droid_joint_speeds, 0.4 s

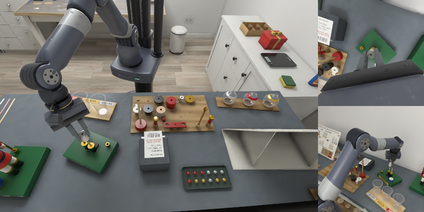R joints -1 46 58 17 65 -58, 665 74 175, 20 27 -94, 81 -59 0, 21. Torso joints 511. Base. Camera 839 378 667, -59 -13 -79, -25 97 3

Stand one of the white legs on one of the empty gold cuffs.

[0.00, 0.07, 0.09, 0.02, -0.15, -0.06, 1.00, 0.000, 0.000, 0.000, 0.000]
